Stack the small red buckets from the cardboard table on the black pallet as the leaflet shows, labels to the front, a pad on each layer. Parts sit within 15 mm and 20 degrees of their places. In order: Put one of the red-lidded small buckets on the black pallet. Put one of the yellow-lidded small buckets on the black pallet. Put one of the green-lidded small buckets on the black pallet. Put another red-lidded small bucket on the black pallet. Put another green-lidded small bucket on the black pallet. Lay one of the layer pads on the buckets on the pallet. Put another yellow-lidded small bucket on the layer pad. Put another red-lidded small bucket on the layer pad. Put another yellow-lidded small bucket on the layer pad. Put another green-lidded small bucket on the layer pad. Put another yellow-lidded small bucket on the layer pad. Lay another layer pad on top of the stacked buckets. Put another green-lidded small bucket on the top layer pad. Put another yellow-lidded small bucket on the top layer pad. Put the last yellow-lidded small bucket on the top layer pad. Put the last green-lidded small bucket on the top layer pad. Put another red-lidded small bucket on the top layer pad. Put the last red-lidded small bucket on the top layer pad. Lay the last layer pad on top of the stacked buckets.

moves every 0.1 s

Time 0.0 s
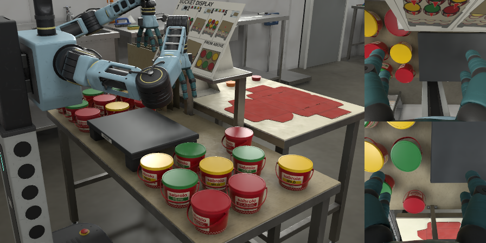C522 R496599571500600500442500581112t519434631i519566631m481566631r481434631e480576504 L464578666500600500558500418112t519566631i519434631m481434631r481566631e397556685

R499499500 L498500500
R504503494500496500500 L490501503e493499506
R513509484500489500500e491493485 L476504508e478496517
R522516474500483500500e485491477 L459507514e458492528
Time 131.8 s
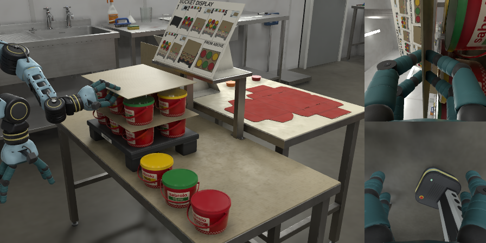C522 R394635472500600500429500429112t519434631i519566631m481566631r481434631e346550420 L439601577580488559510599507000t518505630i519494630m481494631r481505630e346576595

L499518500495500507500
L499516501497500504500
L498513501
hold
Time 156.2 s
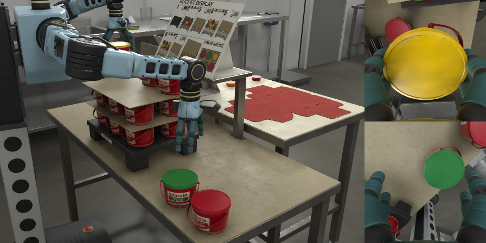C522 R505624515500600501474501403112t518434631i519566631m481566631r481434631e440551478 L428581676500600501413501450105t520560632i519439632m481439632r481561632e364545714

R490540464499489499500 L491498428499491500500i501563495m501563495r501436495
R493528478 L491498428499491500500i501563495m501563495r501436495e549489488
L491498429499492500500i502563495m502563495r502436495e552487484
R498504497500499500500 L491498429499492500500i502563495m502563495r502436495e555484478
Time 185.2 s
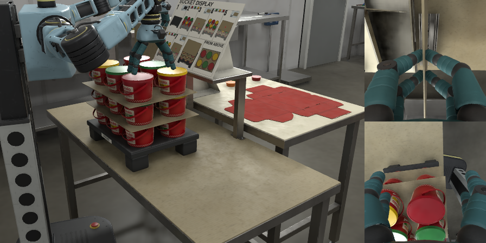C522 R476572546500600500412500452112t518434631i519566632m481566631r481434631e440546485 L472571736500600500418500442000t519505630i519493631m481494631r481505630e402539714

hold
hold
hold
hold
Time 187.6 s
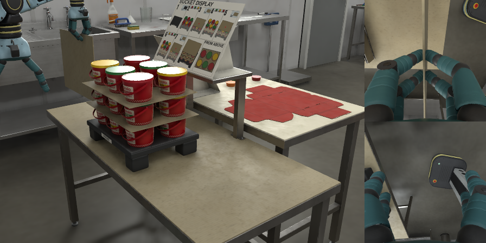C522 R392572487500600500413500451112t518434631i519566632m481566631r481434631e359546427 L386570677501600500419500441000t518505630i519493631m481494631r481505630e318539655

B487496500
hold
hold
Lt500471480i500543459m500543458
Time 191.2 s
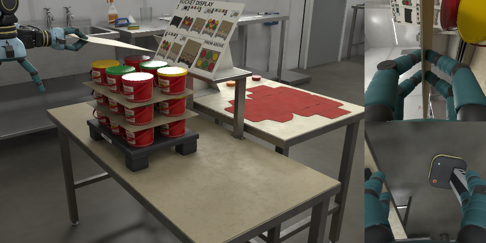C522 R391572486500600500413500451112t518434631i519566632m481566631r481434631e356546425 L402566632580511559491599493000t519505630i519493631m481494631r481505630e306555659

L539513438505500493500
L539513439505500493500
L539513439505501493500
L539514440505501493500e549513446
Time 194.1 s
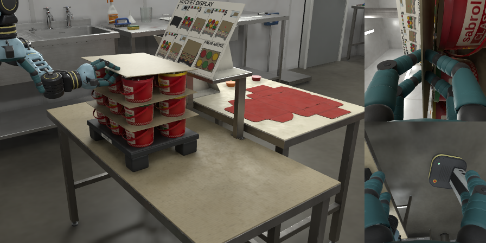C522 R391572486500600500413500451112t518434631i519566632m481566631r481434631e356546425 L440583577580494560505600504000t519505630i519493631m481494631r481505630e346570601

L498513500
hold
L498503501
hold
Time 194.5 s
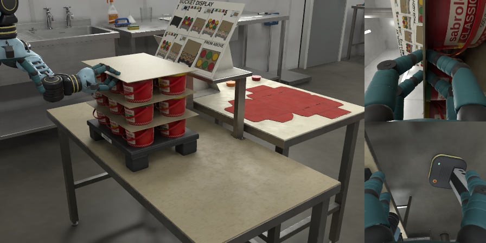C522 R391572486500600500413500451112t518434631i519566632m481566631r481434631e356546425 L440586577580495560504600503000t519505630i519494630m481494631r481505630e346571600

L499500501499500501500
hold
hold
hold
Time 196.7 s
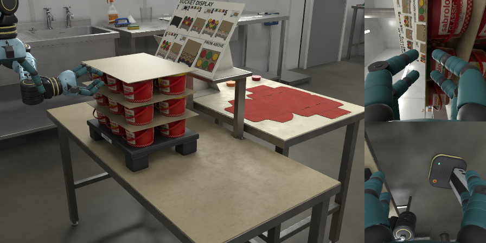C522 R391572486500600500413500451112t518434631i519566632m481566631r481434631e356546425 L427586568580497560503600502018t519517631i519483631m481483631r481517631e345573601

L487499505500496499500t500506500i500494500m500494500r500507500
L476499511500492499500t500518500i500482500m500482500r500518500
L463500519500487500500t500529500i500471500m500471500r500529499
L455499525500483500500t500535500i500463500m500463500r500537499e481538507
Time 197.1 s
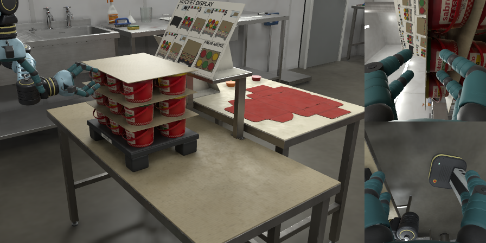C522 R391572486500600500413500451112t518434631i519566632m481566631r481434631e356546425 L421586571576496565503600502048t519533631i519469631m481469632r481531632e345574602

L451499531500480500500t500532500i500465500m500465500r500535500e464564502
L449500537500478500500m500476499r500525499e452576495
L449500542501477499500t500511499r500513499e449567490
L450501542502477499500i500495499e451553489
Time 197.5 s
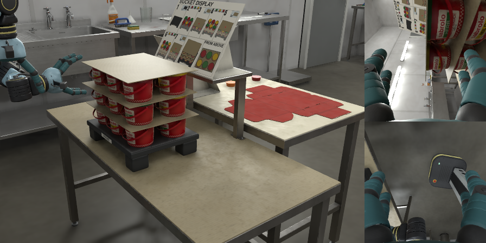C522 R391572486500600500413500451112t518434631i519566632m481566631r481434631e356546425 L405586581561498579501600501112t519565631i519436632m481436631r481565631e332595603

L455501538502479499500e458539489
L462501532502482499500e467527490
L474500521502488499500e479516493
L486500512
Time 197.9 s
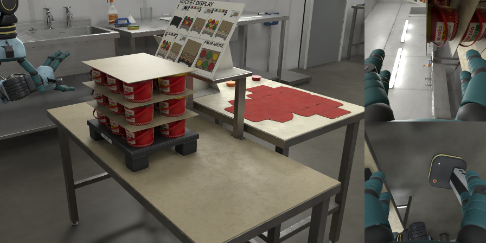C522 R391572486500600500413500451112t518434631i519566632m481566631r481434631e356546425 L392586592544497590501600503112t519566631i519434631m481434631r481566631e320605600

hold
hold
hold
hold
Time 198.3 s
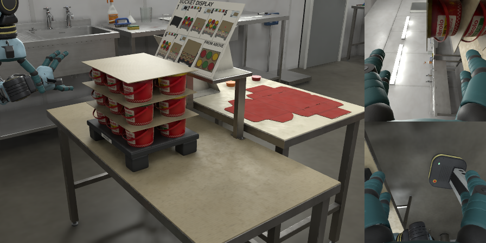C522 R391572486500600500413500451112t518434631i519566632m481566631r481434631e356546425 L391587593542496591502600504112t519566631i519434631m481434631r481566631e319606600

hold
hold
hold
hold
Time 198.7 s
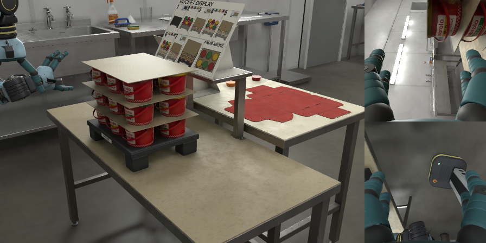C522 R391572486500600500413500451112t518434631i519566632m481566631r481434631e356546425 L391587593542496591502600504112t519566631i519434631m481434631r481566631e319606600

hold
hold
hold
hold
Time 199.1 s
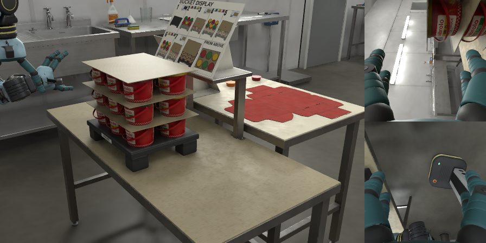C522 R391572486500600500413500451112t518434631i519566632m481566631r481434631e356546425 L391587593542496591502600504112t519566631i519434631m481434631r481566631e319606600

done
